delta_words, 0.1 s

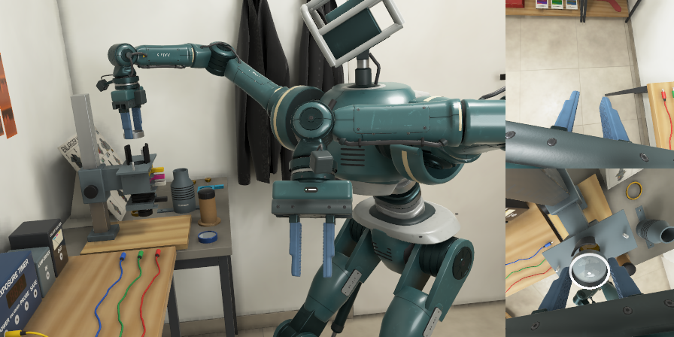R -349 246 1326, 1 100 0, 19 0 98, 54. L 58 324 614, -11 87 -48, -98 0 21, 32. Base. Camera 562, -2 27 96, 100 7 0

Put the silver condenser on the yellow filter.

R right 1 down 3 away 1 tipaway 0 close 9 L right 0 tipaway 0 B500500500
